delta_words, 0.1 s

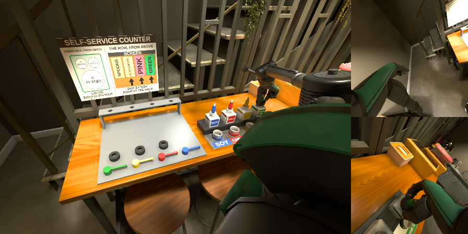R 457 405 695, 1 100 0, 82 -1 58, 37, tips 13 18 124, 24 69 126, 7 72 125, -10 40 65, -21 39 58. L -492 -13 -126, 0 100 0, 71 0 -71, 96, tips 15 12 123, 21 -106 124, 4 -106 125, -13 -107 122, -28 -104 102. Base. Head -45 36. Camera 524, 1 59 80, 100 -1 0

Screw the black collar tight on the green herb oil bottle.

R up 1 tipnear 1 ccw 14 open 3t501498500i500502500m500501500r500500500l500500501 L right 1 near 1 B500500500
